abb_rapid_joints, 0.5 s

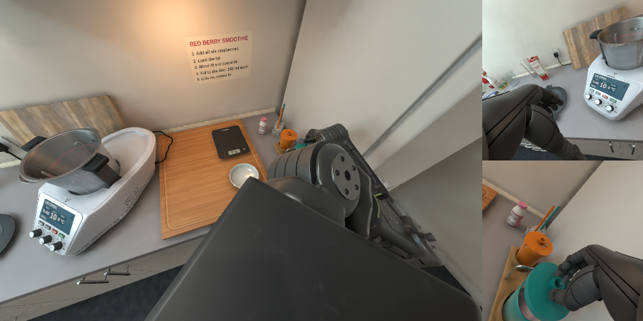R joints -54 12 67 125 32 -62 33, 105 -605 175, 4 -10 -99, 36 -93 10, 14, tips 14 25 104, 21 53 105, 6 52 105, -9 36 47, -18 35 43. L joints 72 67 -59 86 89 -67 13, 575 362 352, -7 -24 -97, -99 15 3, 78, tips 12 6 105, 17 -85 105, 3 -85 105, -11 -85 102, -24 -85 87. Torso joints 941. Base. Head -57 54. Camera 92 -61 692, 32 -50 -80, -84 -55 0
T_ROB_R: MoveAbsJ [-54.0,12.4,67.4,124.6,31.6,-62.2,33.5], vmax, fine, tool0;
T_ROB_R: g_MoveTo 14.5;
T_ROB_R: Set_thumb [14.0,25.4,104.2];
T_ROB_R: Set_index [20.7,53.3,105.4];
T_ROB_R: Set_middle [5.8,51.7,104.8];
T_ROB_R: Set_ring [-8.8,36.2,47.0];
T_ROB_R: Set_little [-18.4,35.4,42.6];
T_ROB_L: MoveAbsJ [71.5,66.8,-58.7,86.4,88.6,-66.9,12.5], vmax, fine, tool0;
T_ROB_L: g_MoveTo 78.1;
T_ROB_L: Set_thumb [12.2,6.0,104.6];
T_ROB_L: Set_index [17.4,-84.7,105.2];
T_ROB_L: Set_middle [2.9,-84.6,105.1];
T_ROB_L: Set_ring [-11.0,-84.9,102.3];
T_ROB_L: Set_little [-23.8,-84.9,87.5];
Set_torso [940.6];
Set_base [0.0,0.0,0.0];
Set_head [-56.8,53.6];

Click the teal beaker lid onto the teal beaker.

T_ROB_R: MoveAbsJ [-52.5,11.2,64.8,120.8,30.8,-58.4,32.0], vmax, fine, tool0;
T_ROB_R: g_MoveTo 0.3;
T_ROB_R: Set_thumb [17.8,53.6,92.1];
T_ROB_R: Set_index [17.7,36.8,98.9];
T_ROB_R: Set_middle [4.8,39.8,99.5];
T_ROB_R: Set_ring [-9.0,36.5,47.0];
T_ROB_R: Set_little [-18.1,35.4,42.5];
T_ROB_L: g_MoveTo 77.9;
T_ROB_L: Set_thumb [11.8,6.5,104.7];
T_ROB_L: Set_index [17.5,-84.7,105.2];
T_ROB_L: Set_middle [2.9,-84.8,105.1];
T_ROB_L: Set_ring [-11.0,-85.1,102.2];
T_ROB_L: Set_little [-23.8,-85.2,87.4];
Set_base [0.0,0.2,0.0];
